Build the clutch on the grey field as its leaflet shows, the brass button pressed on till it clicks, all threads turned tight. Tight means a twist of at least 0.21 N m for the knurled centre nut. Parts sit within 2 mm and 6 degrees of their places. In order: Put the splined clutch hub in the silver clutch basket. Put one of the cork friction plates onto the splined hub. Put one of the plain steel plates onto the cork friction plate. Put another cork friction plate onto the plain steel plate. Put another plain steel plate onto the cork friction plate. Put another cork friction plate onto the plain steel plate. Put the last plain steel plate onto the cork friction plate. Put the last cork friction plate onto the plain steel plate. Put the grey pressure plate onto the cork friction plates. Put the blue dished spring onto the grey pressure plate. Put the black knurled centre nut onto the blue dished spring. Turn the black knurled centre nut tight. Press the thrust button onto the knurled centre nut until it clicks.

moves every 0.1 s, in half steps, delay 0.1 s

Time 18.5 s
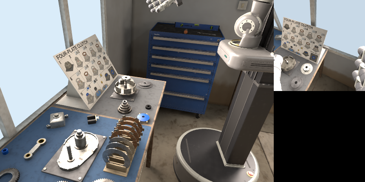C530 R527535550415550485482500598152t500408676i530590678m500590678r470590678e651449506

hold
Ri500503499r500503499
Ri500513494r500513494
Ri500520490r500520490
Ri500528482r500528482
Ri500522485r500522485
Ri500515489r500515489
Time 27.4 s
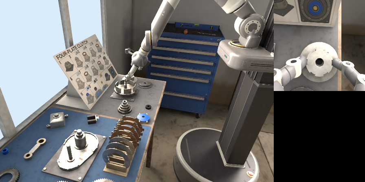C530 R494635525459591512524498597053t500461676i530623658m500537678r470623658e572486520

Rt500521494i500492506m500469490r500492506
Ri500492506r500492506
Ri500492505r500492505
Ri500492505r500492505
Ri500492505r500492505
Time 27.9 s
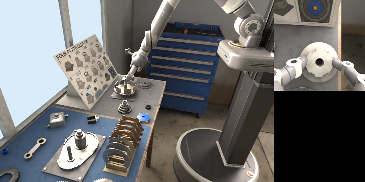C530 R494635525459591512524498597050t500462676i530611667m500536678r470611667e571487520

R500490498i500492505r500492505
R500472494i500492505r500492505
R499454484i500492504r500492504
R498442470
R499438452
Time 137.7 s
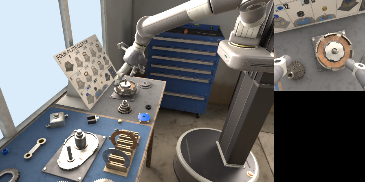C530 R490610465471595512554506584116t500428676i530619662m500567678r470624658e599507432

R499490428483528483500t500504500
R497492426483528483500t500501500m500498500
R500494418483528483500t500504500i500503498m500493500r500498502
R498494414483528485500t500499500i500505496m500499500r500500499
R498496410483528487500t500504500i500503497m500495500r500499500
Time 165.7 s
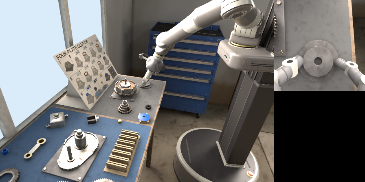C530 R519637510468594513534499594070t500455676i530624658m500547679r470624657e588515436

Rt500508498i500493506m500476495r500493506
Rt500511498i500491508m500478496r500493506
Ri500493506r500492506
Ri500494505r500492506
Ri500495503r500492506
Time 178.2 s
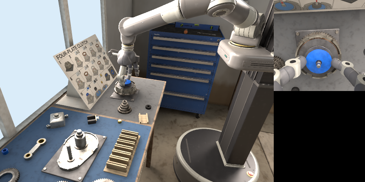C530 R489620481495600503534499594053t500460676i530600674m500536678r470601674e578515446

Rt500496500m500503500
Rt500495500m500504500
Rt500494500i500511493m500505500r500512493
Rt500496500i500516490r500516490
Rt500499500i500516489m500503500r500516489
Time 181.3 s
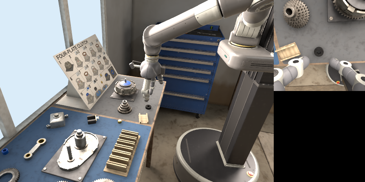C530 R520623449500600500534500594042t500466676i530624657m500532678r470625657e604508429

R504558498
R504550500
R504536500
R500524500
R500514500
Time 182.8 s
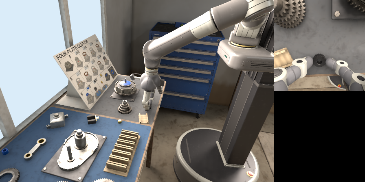C530 R520637448500600500534500594026t500474676i530622659m500523678r470622659e601515427

Rt500507498i500492506m500490497r500492506
Rt500507498i500492506m500490497r500492506
Ri500492506r500492506
Ri500492505r500492505
Ri500492505r500492505
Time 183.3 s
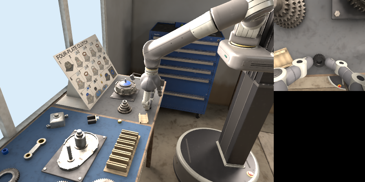C530 R520637448500600500534500594025t500474675i530610668m500522677r470610668e601515427

Ri500492505r500492505
R500492502i500492505r500492505
R500476502500498500500i500492504r500492504
R493456508500494500500e510480503
R485440515500488500500r500496502
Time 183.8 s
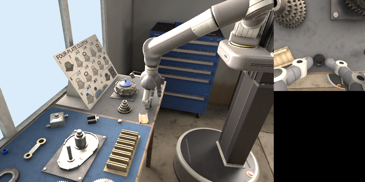C530 R520634449500600500532500595024t500474675i530599675m500522677r470599674e602513428

R472436526500482500500i500496501r500496502
R459438541500476500500
R448446553500474498500
R442458560500474498500
R438466564500474500500
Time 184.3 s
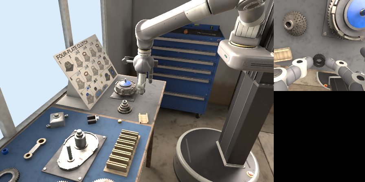C530 R510617459500600500512500599024t500474675i530594676m500522677r470595677e597507434

R437472566500474500500
R438476564500474500500
R440478560500476502500
R450484551500480502500e460514533
R465494538500484500500
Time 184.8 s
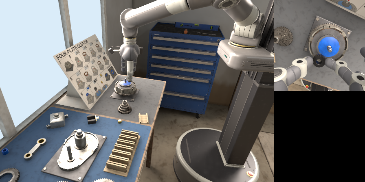C530 R492610478500600500486500599024t500474675i530594676m500522677r470595677e580508448

R478504523500490500500
R491508509
R498506502
hold
hold
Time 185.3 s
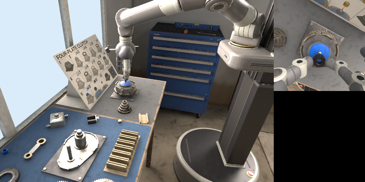C530 R489611481501600500482500598024t500474675i530594676m500522677r470595677e577510450

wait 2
R500500500
R500502500
R500504502
R500506502
R500510500
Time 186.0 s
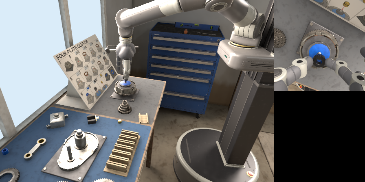C530 R489612481500600500482500598024t500474675i530594676m500522677r470595677e577510450

R502512500
R502512500
R500514500
R500514500
R500512500
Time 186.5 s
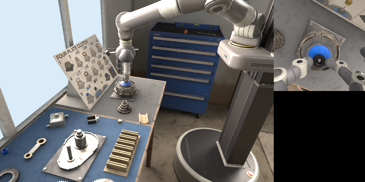C530 R489616481501600500482500598024t500474675i530594676m500522677r470595677e576512450

R500508500
R500504502
hold
hold
R500502500500540500500
R500502500500580500500
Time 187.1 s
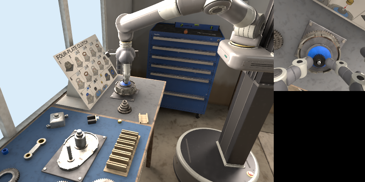C530 R489617481500600500486500599024t500475675i530594676m500522677r470595677e576513450

R500502500500594500500
R500502500500596500500
R500502500502596500500
R500502502502594500500
R500502502500594500500e503510492
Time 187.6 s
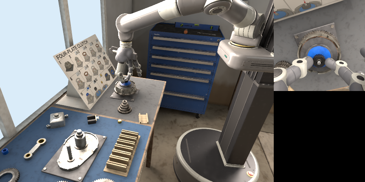C530 R489617481500600500562500579024t500475675i530594676m500522677r470595677e576513449

R500502502500594500500
R500502502500594500500
R500502502500594500500
R500502502500596500500
R500502502500596500500
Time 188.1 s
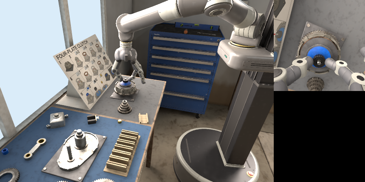C530 R489617481500600500600500500024t500475675i530594676m500522677r470595677e576515448

R500502502500594498500
R500502502500594498500
R500502502500594500500e500510494
R502502502500594500500
R502502502500594500500
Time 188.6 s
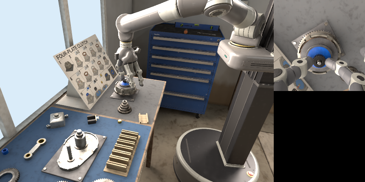C530 R489617481500600500553500415024t500475675i530594676m500523677r470595677e576516448

R500502502500594498500
R502502502500594498500
R502502502500594500500
R502502502500594500500
R502502502500594500500e498508496
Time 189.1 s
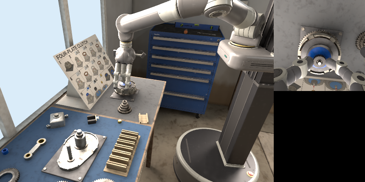C530 R489617481500600500466500406024t500476675i530594676m500523678r470595677e576516448

R500502502500594500500
R500502500500594500500
R502502500500594498500m500490497
R500502502500566498500t500502499m500495499
R500502502500530500500t500499500m500501500
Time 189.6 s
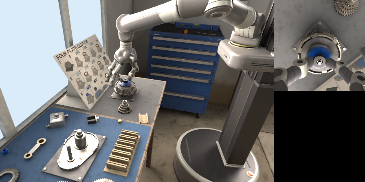C530 R489617481500600500406500466024t500476675i530594676m500523678r470595677e576517448

Rt500498500m500502500
Rt500497500m500503500
Rt500497500m500502500
R500500498500500500500t500497500i500504498m500502500r500504498
Ri500513494r500514493
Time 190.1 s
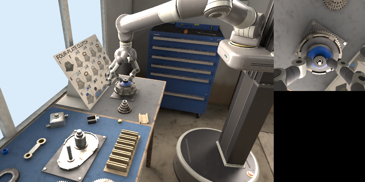C530 R489618481500600500404500473031t500472675i530594676m500526678r470595677e576517447

R500500500t500498500i500520489m500502500r500517491
R500500500500498500500r500516490
R500498500500496500500i500515490r500513490
R500498498500468500500i500511491r500512491
R500498500500428500500i500509493r500510492e500504498
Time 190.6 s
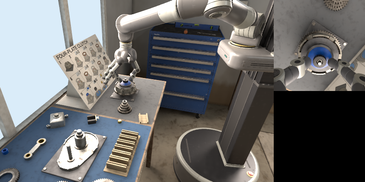C530 R489618481500600500404500472035t500470675i530615665m500528678r470614666e576517447

R500500500500408500500i500506495r500507495
R500500500500404500500
R500500500500404500500
R500500502500404500500
R500500500500404500500r500501499
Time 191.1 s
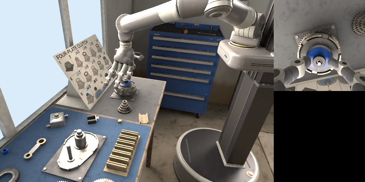C530 R489617481500600500455500411035t500470675i530625657m500529678r470624658e576516447

R500500500500404500500e500502498
R500500500500404500500
R500500500500404500500
R500500500500406500500
R500500500500404500500
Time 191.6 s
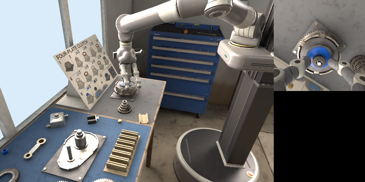C530 R489618481500600500545500411035t500470675i530625657m500529678r470625657e576516448

R500500500500404500500e502502498
R500498500500404500500
R500500500500404500500
R500500500500404500500
R500500502500404500500
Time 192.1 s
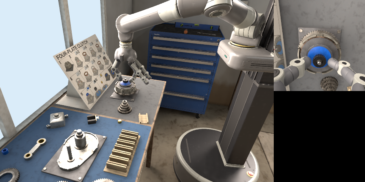C530 R489618481500600500599500483035t500470675i530625657m500529678r470625657e576515448

R500498500500404500500e500498500
R500498500500404500500
R500500500500404500500
R500500502500406500500
R502500502500404500500e502498500
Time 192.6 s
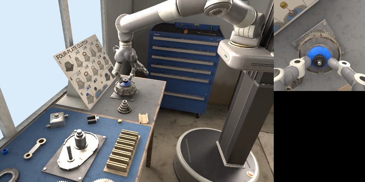C530 R489617481500600500565500576035t500470675i530625657m500529678r470625657e576514449

R502500500500404500500
R500500498500404500500
R500500500500404500500t500504500m500495500
R500500502500404500500e500498502
R500498500500420500500
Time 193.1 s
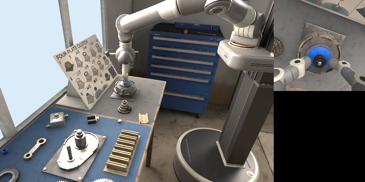C530 R489618481500600500478500598032t500471675i530625657m500527678r470625657e576513450

R500498500500460500500t500504500m500495500
R500500500500508500500t500499500m500498499
R500500500500556500500t500504499i500497503m500492497r500497503
R500500500500586500500t500508497i500493506m500486495r500493506
R502500500500596500500t500511496i500493506m500484494r500493506
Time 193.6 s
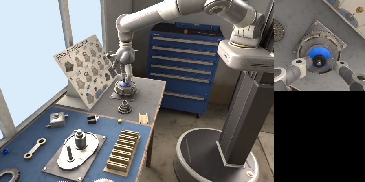C530 R489618481500600500479500598026t500474675i530624658m500523677r470624658e576513450

R502500500500596500500i500492506m500485495r500492506
R500500500500596500500t500510497i500492506m500484495r500492506e500508494
R500500500500596500500i500492506r500492506
R500500500500596500500i500492505r500492505
R500500500500596502500i500492505r500492505
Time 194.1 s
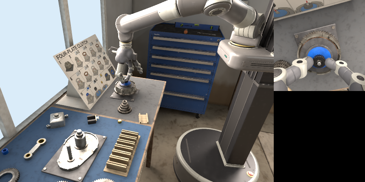C530 R489618481500600500566500575024t500475675i530612667m500522677r470612667e576514449

R500500500500596502500i500492505r500492505
R500500498500596500500i500492505r500492505
R500500500500596500500e500508496
R500500500500596500500
R500500500500596500500
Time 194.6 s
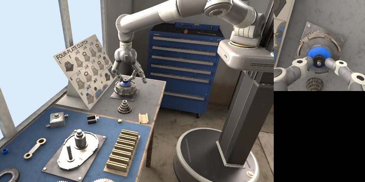C530 R489618481500600500600500492024t500475675i530601674m500522677r470601674e576515448

R498500500498596500500
R500500500500596500500
R500500500500596500500
R500500500500596500500e500506496
R500500500500596500500
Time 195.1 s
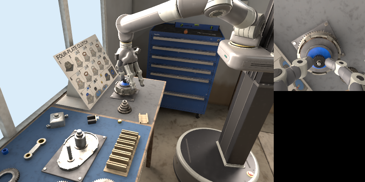C530 R489618481500600500553500415024t500475675i530600675m500522677r470600675e576516448

R498500500500596500500
R500500500500596500500
R500500500500596500500
R500500502500596500500
R500500502500596500500e500508496
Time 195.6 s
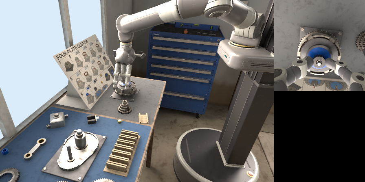C530 R489618481500600500464500407024t500475675i530600675m500522677r470600675e576516448

R500500502500596500500
R500500502500596500500
R500500502500592500500t500508498m500488496
R500500502500560500500t500503499m500495498
R500500500500524500500t500499500m500501500
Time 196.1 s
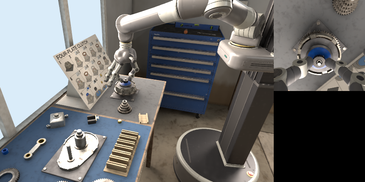C530 R489618481500600500407500463024t500475675i530600675m500522677r470600675e576517447

Rt500498500m500502500
Rt500497500m500503500
Rt500497500
Rm500502500
Ri500509494m500502500r500509494
R502500502t500499500i500514491m500502500r500514491
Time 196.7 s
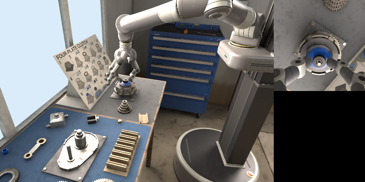C530 R489618481500600500404500473032t500471675i530600675m500526678r470600675e576517447

R502500502500492500500t500499500i500519487m500502500r500519487
R500500502500460500500i500516489r500516489
R500500500500424500500i500511491r500511491
R500500500500406500500i500506495r500506495e500502498
R500498500500404500500
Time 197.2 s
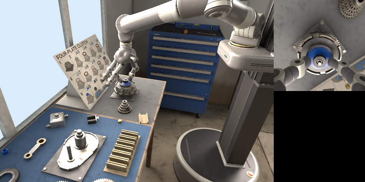C530 R489618481500600500422500437035t500470675i530622659m500528678r470622660e576516448

R500500500500404500500t500499500i500502498r500502498
R500500500500404500500
R500500502500404500500e500502500
R500500500500404500500
R500500500500404500500
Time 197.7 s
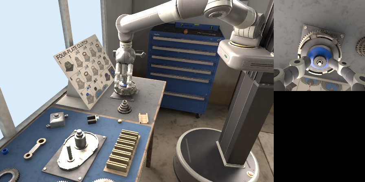C530 R489618481500600500513500401036t500469675i530624657m500528678r470624657e576517448

R500498500500404500500
R500500500500404500500
R500500500500404500500e500502498
R500500500500404500500
R500500500500404500500
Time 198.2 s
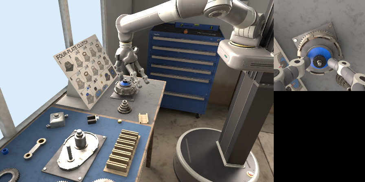C530 R489618481500600500583500444036t500469675i530624657m500528678r470624657e576516448

R500500500500404500500
R502500500500404500500
R502500500500404500500
R500498502500404502500e502500498
R498498502500404502500
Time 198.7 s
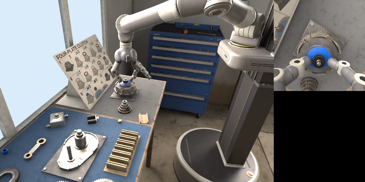C530 R489618481500600500594500533036t500469675i530624657m500528678r470624657e576515449

R500500500500406500500
R500500500500404500500
R500500500500404500500
R502500500500404500500e500498500
R500500500500404500500m500499500
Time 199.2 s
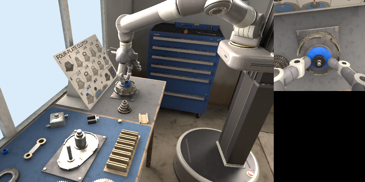C530 R489618481500600500530500595036t500469675i530624657m500528678r470624657e576514449

R500500500500404500500t500509500m500496500
R500500500500404500500
R502498500500428500500t500504500m500496500
R502498502500468500500t500498500m500496500
R500500502500518500500t500502499m500497499
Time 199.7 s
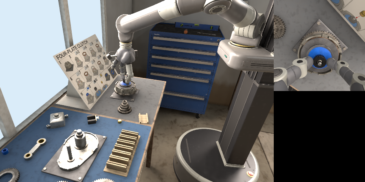C530 R489618481500600500453500588028t500474676i530624657m500525678r470624657e576513450

R500500502500564500500t500507498i500496504m500492497r500496504e503510492
R500500500500590500500t500513496i500493506m500487495r500493506
R500500500500596500500t500513496i500493506m500486495r500493506
R500500502500596500500i500492506m500485495r500492506
R500500502500596500500i500492506r500492506
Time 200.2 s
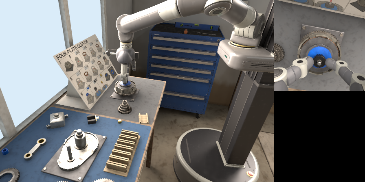C530 R489618481500600500529500596024t500475675i530617663m500522677r470617663e576514449

R500500502500596500500i500492506r500492506
R500500502500596500500i500492505r500492505
R500500502500596500500i500492505r500492505
R500500502500596500500i500492505r500492505e500510494
R500500502500596500500i500492505r500492505
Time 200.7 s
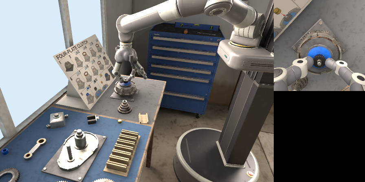C530 R489618481500600500591501543024t500475675i530606671m500522677r470606671e576514449

R500500502500596500500
R500500502500596500500
R500500502500596498500
R500500502500596498500
R502500502500596500500
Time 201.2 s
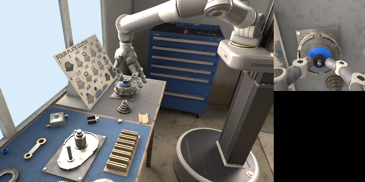C530 R489618481500600500583500445024t500476675i530600675m500523677r470600675e576516448

R502500502500596500500e502506494
R502500502500596500500
R502500502500596500500
R502500502500596500500
R502500502500596500500
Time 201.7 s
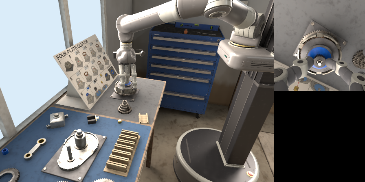C530 R489618481500600500506500400024t500476675i530600675m500523677r470599675e576516447

R502500500500596500500
R502500500500596500500
R500500500498596500500e500506498
R500500500498596500500
R500500500500596500500
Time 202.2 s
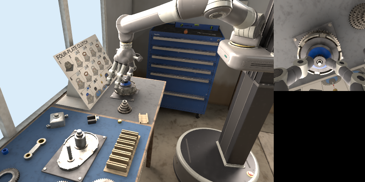C530 R489618481500600500423499436024t500476675i530600675m500523677r470599675e576517447

R500500500500586500500t500508498m500489497
R500500500500552500500t500502499m500497499
R500500500500520500500t500499500m500501500
Rt500498500m500502500
Rt500497500m500503500
